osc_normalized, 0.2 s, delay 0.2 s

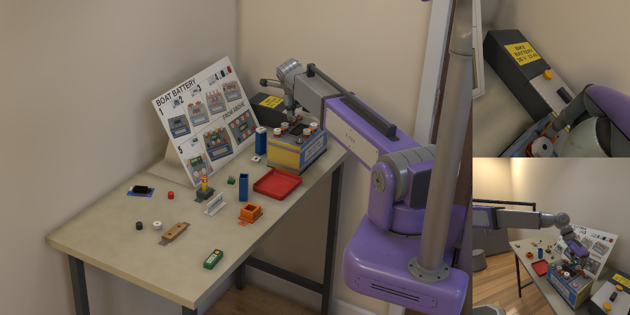R 559 -532 139, -1 0 -100, 15 -99 0, 11, tips 15 26 122, 15 69 123, 6 35 84, -8 30 73, -18 31 66. Base. Camera -220 1504 1245, 37 -78 -50, -90 -44 0

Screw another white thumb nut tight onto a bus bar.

[0.003, 0.002, -0.004, -0.007, 0.005, 0.662, 0.75, 0.000, 0.000, 0.000, 0.000, 0.000, 0.000, 0.000, 0.000, 0.000, 0.000, 0.002, 0.007, -0.003, -0.004, 0.008, 0.000, 0.000, 0.000]
